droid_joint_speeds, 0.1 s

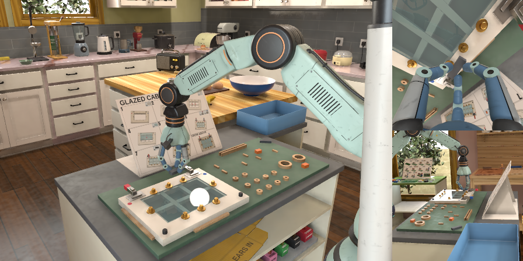R joints -16 36 79 -2 57 9, 552 159 94, 0 1 -100, 99 13 0, 22, tips 0 -19 147, 16 10 146, -16 10 147. Torso joints 274. Base. Camera -227 728 586, 71 -60 -35, -64 -77 0

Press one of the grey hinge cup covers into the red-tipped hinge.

[-0.35, 0.24, -0.46, -0.03, 0.29, 0.56, 0.87, 0.000, 0.000, 0.000, 0.000, 0.000, 0.000, 0.000, 0.000, 0.000, 0.000, 0.000, 0.000, 0.00]
